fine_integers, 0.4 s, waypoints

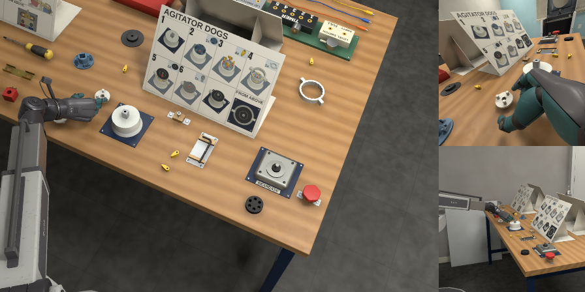R 659 422 43, 70 33 -64, 42 -91 0, 38, tips 15 8 122, 15 87 123, 6 36 87, -9 32 79, -18 32 70. Camera 64 -391 1377, 45 25 -86, 58 -81 7
65869,42179,4312,-26241,-5781,-12299,3830,1535,847,12228,1537,8728,12253,616,3627,8668,-903,3154,7868,-1803,3209,7011

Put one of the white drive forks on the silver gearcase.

68533,41412,2511,-27964,-1658,-13025,3868,1551,872,12220,1530,8572,12256,613,3625,8659,-908,3145,7824,-1829,3222,7111
